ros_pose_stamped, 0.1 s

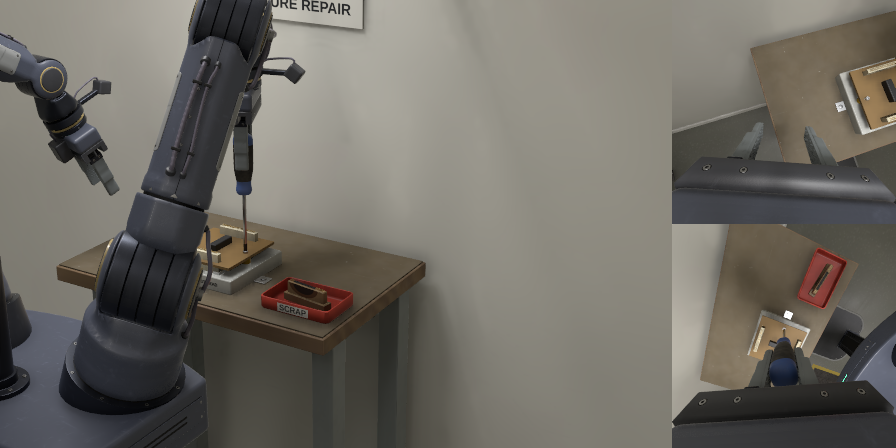R 475 -51 207, 0 0 -100, -89 -45 0, 29. L 461 245 119, 39 -16 -91, -37 -93 0, 58. Base. Camera -914 -1062 769, 80 48 -37, 52 -86 0
right_pose: {position: {x: 0.4752, y: -0.0514, z: 0.2074}, orientation: {x: 0.852, y: -0.524, z: 0.000, w: 0.001}}
right_gripper: {position: 0.0289}
left_pose: {position: {x: 0.4614, y: 0.2447, z: 0.1192}, orientation: {x: 0.959, y: -0.184, z: 0.213, w: 0.042}}
left_gripper: {position: 0.0583}
base: {forward: 0.0000, left: 0.0000, turn_left: 0.000}

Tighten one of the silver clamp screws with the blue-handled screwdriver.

right_pose: {position: {x: 0.4749, y: -0.0512, z: 0.2028}, orientation: {x: 0.694, y: -0.720, z: 0.000, w: 0.001}}
right_gripper: {position: 0.0000}
left_pose: {position: {x: 0.4617, y: 0.2447, z: 0.1193}, orientation: {x: 0.959, y: -0.184, z: 0.213, w: 0.042}}
base: {forward: -0.0001, left: 0.0000, turn_left: 0.000}
